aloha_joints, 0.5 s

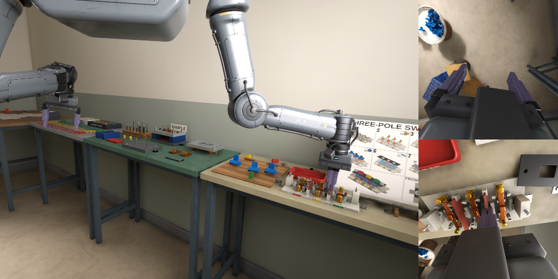R joints -1 10 84 78 -42 -87 -7, 121 -667 39, 0 0 -100, -58 -82 0, 2. L joints -23 15 3 129 14 -101 12, 314 358 177, 10 20 -97, 38 -91 -15, 94. Torso joints 608. Base. Camera -573 -210 334, 98 -4 -21, -3 -100 5
[-0.408, 0.257, 0.052, 2.250, 0.239, -1.756, 0.217, 1.00, -0.021, 0.172, 1.468, 1.358, -0.737, -1.512, -0.117, 0.02, 0.608, 0.000, 0.000, 0.000]

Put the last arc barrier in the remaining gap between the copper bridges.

[-0.408, 0.257, 0.051, 2.250, 0.239, -1.756, 0.217, 1.00, -0.025, 0.174, 1.463, 1.353, -0.733, -1.507, -0.116, 0.12, 0.608, 0.000, 0.000, 0.000]
